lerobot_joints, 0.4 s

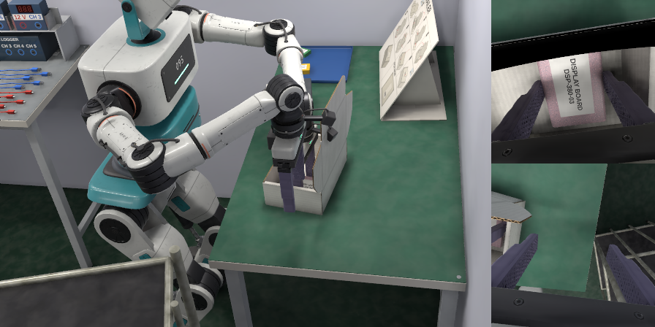R joints 101 46 -84 86 -83 104 -140, 506 -273 190, 0 0 -100, 3 -100 0, 100. L joints 87 -1 -96 70 -91 84 -115, 474 -62 18, 0 0 -100, -10 -99 0, 84. Torso joints 303. Base. Camera 814 -1303 1118, -29 73 -61, 95 28 -12
{"right_j1.pos": 100.7, "right_j2.pos": 46.1, "right_j3.pos": -83.8, "right_j4.pos": 86.1, "right_j5.pos": -83.1, "right_j6.pos": 104.2, "right_j7.pos": -140.4, "right_grip.pos": 78, "left_j1.pos": 87.2, "left_j2.pos": -1.3, "left_j3.pos": -95.8, "left_j4.pos": 69.8, "left_j5.pos": -90.9, "left_j6.pos": 83.7, "left_j7.pos": -114.5, "left_grip.pos": 65, "t1.pos": 302.9, "forward.pos": 0.0, "left.pos": 0.0, "turn_left.pos": 0.0}

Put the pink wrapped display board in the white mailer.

{"right_j1.pos": 100.7, "right_j2.pos": 46.1, "right_j3.pos": -83.8, "right_j4.pos": 86.1, "right_j5.pos": -83.1, "right_j6.pos": 104.2, "right_j7.pos": -140.4, "right_grip.pos": 78, "left_j1.pos": 87.1, "left_j2.pos": -1.4, "left_j3.pos": -95.9, "left_j4.pos": 69.7, "left_j5.pos": -90.9, "left_j6.pos": 83.6, "left_j7.pos": -114.6, "left_grip.pos": 77, "t1.pos": 302.9, "forward.pos": 0.0, "left.pos": 0.0, "turn_left.pos": 0.0}
